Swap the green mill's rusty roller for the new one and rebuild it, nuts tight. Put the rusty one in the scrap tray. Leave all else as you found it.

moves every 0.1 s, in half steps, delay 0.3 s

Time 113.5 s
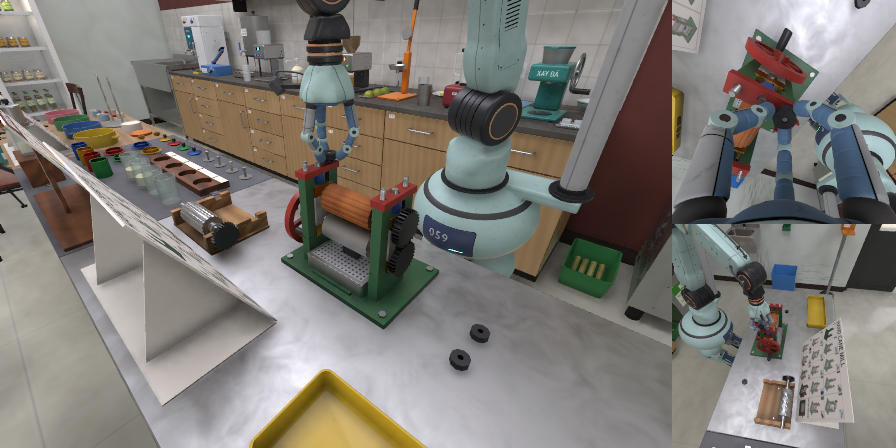C531 R494547397500600500567500574026t500479647i519509647m483510647e567450429

R502500498498384500500m510495495
R502500500498382500500t500509496i488493494m512495494
R500500500498380500500t500510496i487492494m513494494
R500500500498382500500i486492493m514494493
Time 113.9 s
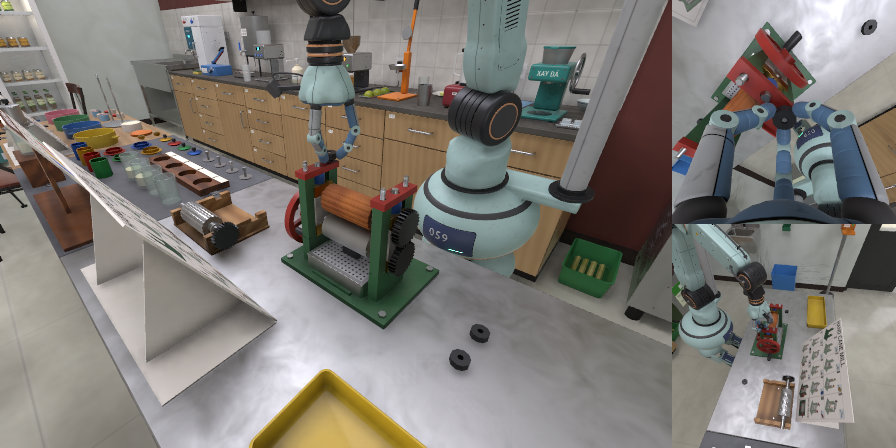C531 R494547397501600500536500593023t500481646i518509647m483509646e567450429

R500500500498380500500
R500500500500382500500
R500500500500382500500
R500500500498382500500
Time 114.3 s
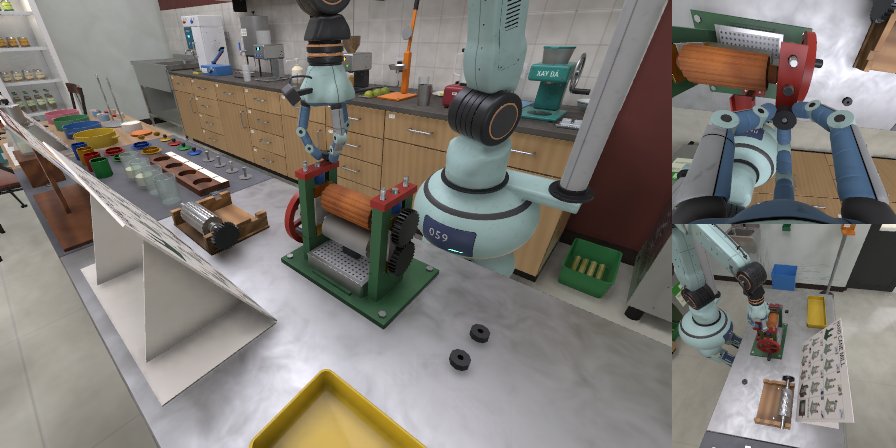C531 R494547397501600500449501586022t500481646i517509646m483510646e567450429

R500500498498382500500
R500500498498378500500
R498500498498382500500
R498500498498380500500
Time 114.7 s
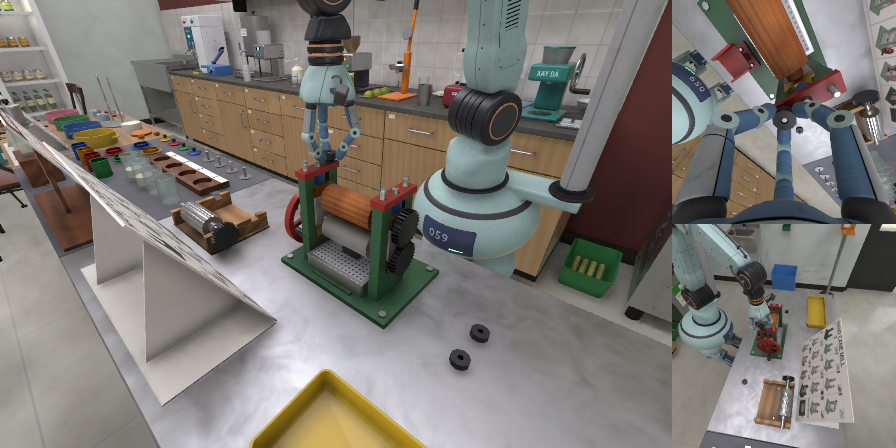C531 R494547397500600500401500515022t500481646i517509646m483510646e567450429

R500500498498380500500
R500500498500382500500
R500500498500382500500
R500500498498382500500
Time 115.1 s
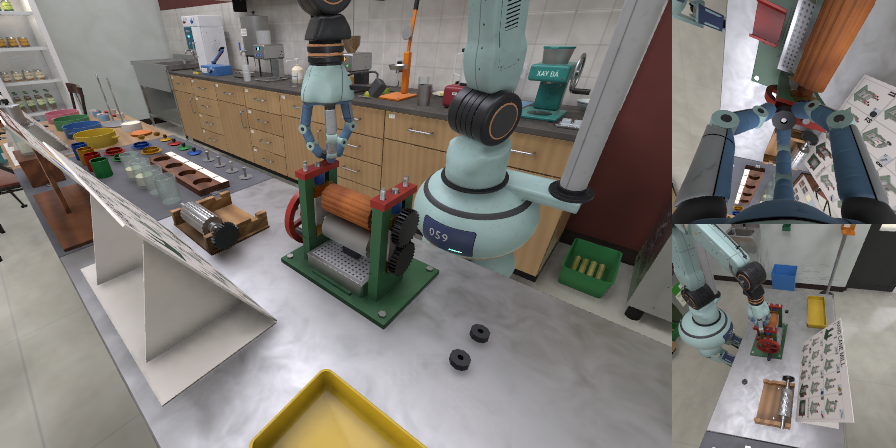C531 R494547397500600500428500431022t500481647i517509646m483509646e567450429

R500500498498382500500
R500500498498382500500t500511495i488493494m515496494
R500500498500380500500
R500500498500382500500t500508496i490495495m511497495
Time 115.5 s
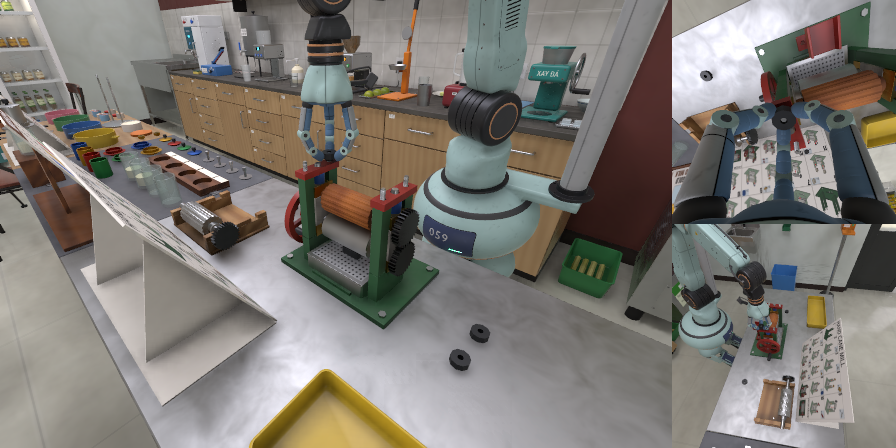C531 R494547398500600500509500400022t500481647i517509646m483509646e567450429

R502500498498382500500t500503499i496498499m503498499
R502500498498398500500t500499500i500501500m498500500
R502500498500480500500t500497500i502502500m497501500
R500500498502570500500t500495500i504503500m496503500
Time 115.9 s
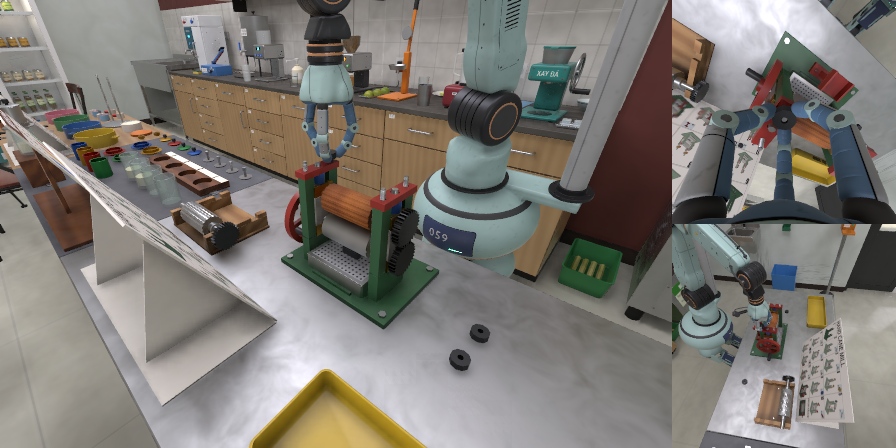C531 R494547398500600500584500445022t500481646i518508647m484510646e567450429

R500500498502612500500
R500500500500618500500m498501500
R500500500500618500500m499501500
R500500500500620500500i500501500
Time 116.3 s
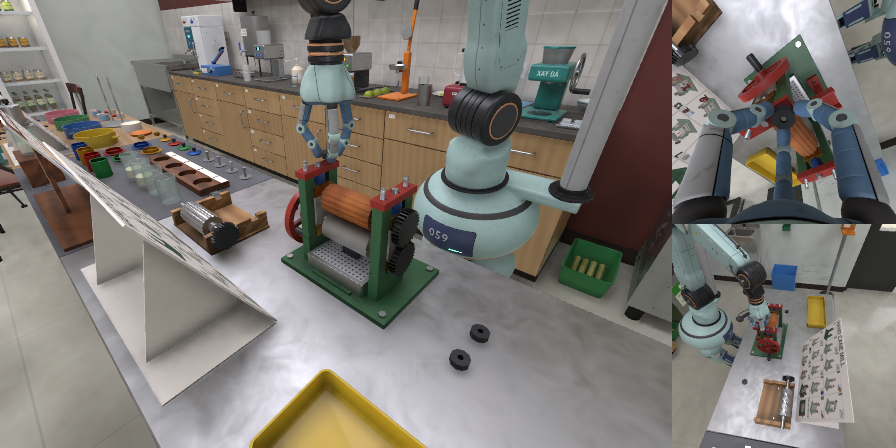C531 R494546397500600500591500459029t500477647i520510647m481511646e567450429

R500500500502618498500
R500500500502618498500
R500502500502618500500
R500500500502618500500
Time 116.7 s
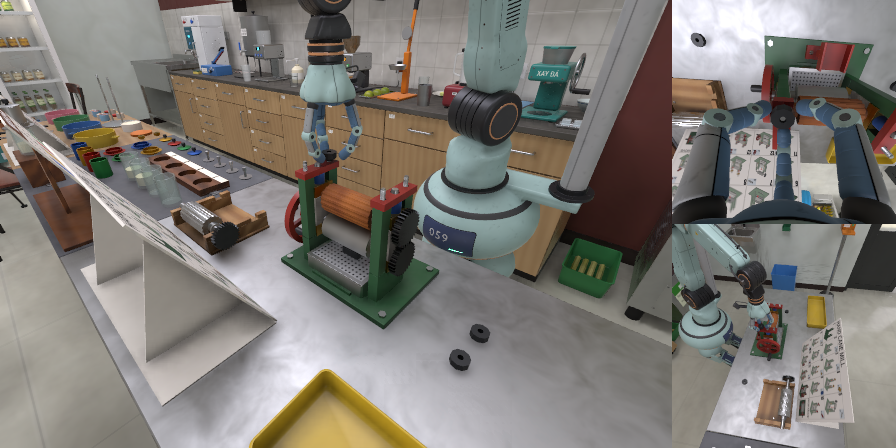C531 R494546397500600500525500403034t500475647i522512647m479512646e567450429

R500500500500620500500
R500500500500618500500
R500500500502620500500
R500500500502618500500
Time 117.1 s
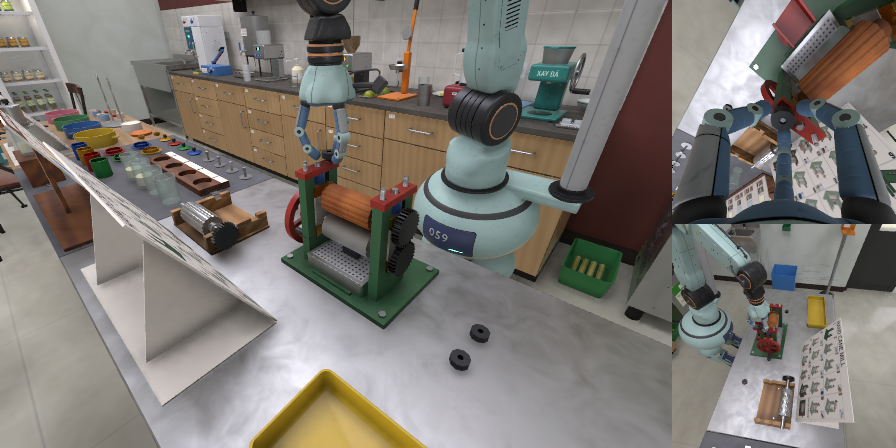C531 R495547397501600500440501420034t500475647i522512647m479513646e567450428

R500500500502616500500
R500500500502618500500
R500500500502618500500m499500500
R500500500500618502500
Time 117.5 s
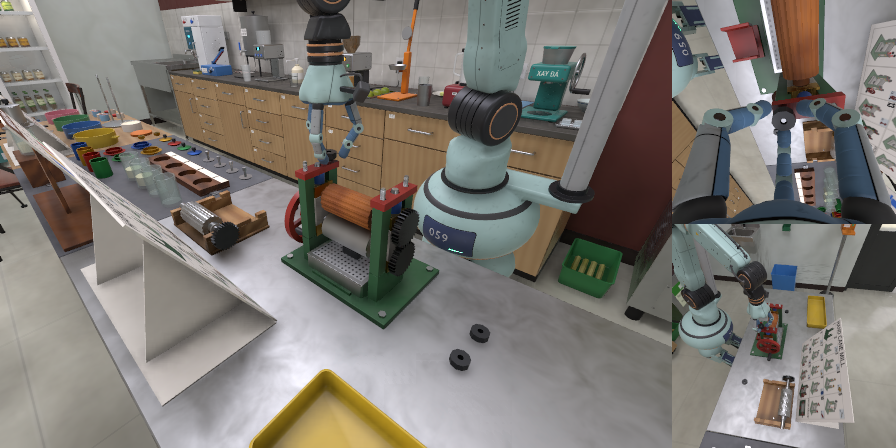C531 R494547397501600500400501498034t500475647i522512647m479513646e567450429

R500500500502620502500
R500500502502618500500
R500500500500618500500
R500500500500618500500t500505500i495497500m504498500
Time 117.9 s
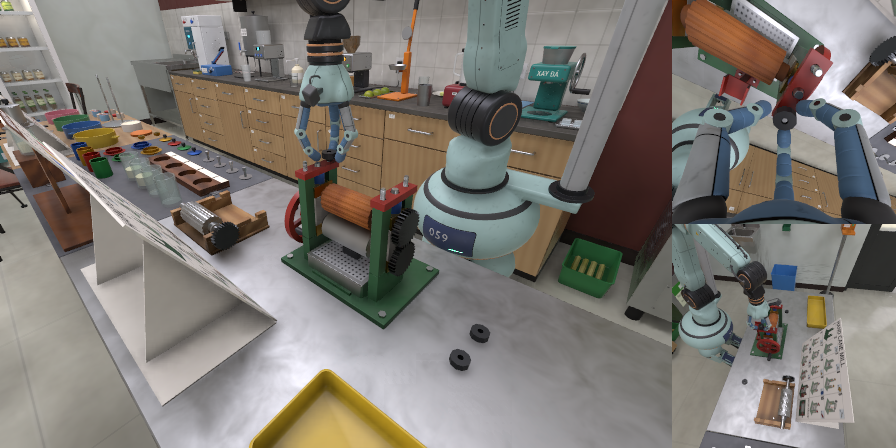C531 R494547397500600500436500577034t500475647i522512647m478512646e567450429

R500500500502620500500
R500500500502612500500t500506500i495497500m504498500
R500500500500568500500t500505500i499500499m504498500
R500500500500524500500t500501500m504498500
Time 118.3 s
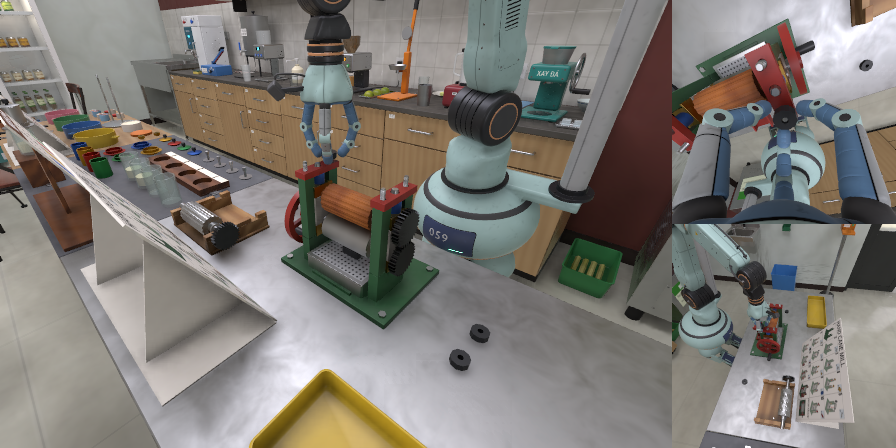C531 R494547397500600500519500598033t500476647i521512647m478512646e567450429

Rm504498500
Rt500505498i492496498m504497498
Rt500510496i488493495m508495495
Rt500510496i488493495m509495495
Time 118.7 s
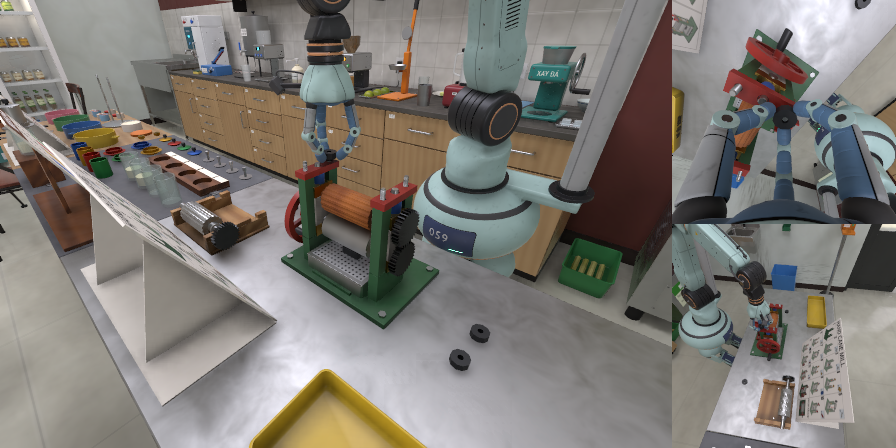C531 R494546397500600500567500574025t500480647i519510647m483510647e567450429

R500500500500472500500
R500500500500426500500
R500500500498394500500t500509496i489492495
R500500500498382500500t500510496i489491494m511496495
R500500500498382500500t500511495i488490493m512495494
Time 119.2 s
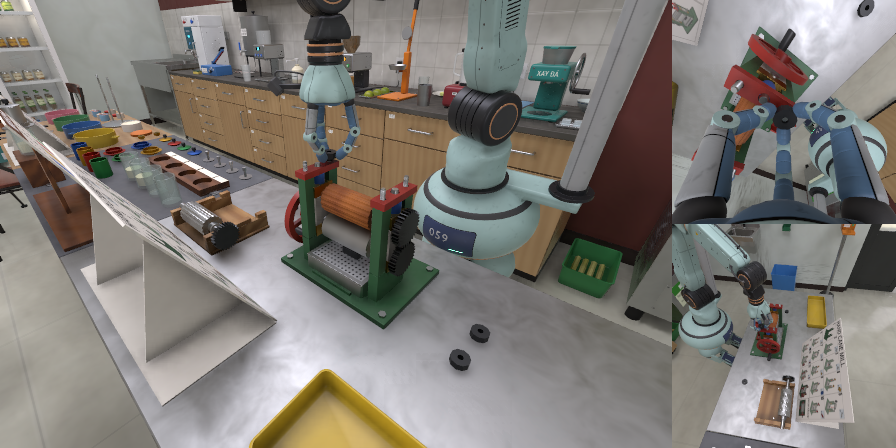C531 R494547397500600500554500584023t500481647i517510647m483509646e567450429

R500500500500382500500t500512495i487489493m514494493
R500500500500382500500
R500500500498382500500
R498500500498382500500
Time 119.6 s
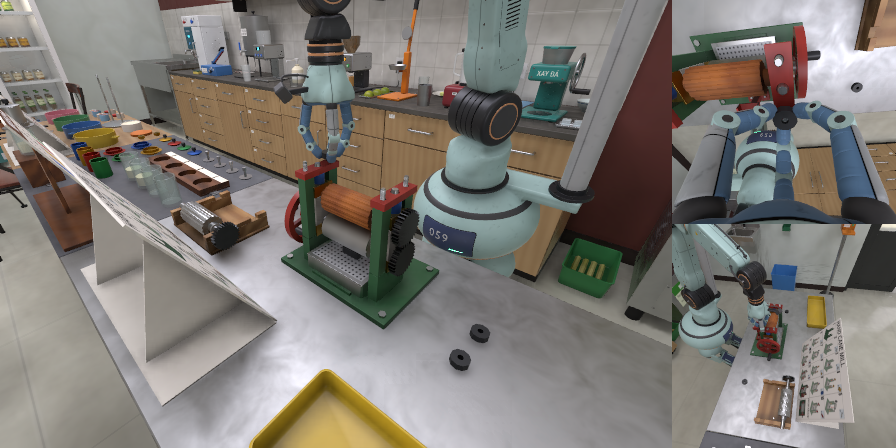C531 R494547397500600500470500595022t500482647i517510647m483509646e567450429

R498500500498382500500
R498500498498380500500
R498500498500380500500
R498500498500382500500
